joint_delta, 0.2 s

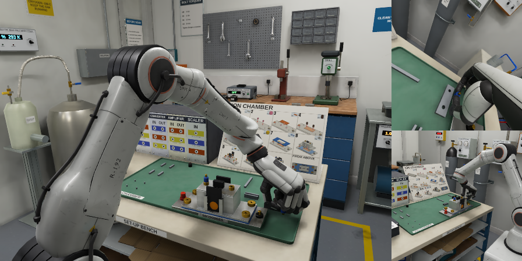R joints 15 28 95 -63 70 87, 614 -279 12, 0 0 -100, -11 -99 0, 1, tips 24 50 154, 26 82 156, 9 62 95, -14 57 84, -30 57 76. Torso joints 439. Base. Camera -169 -343 491, 88 40 -27, 40 -91 -3

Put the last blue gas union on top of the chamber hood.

R498482509502496481499t500505499i501496498m500500496r499501496l500501497 B500500500
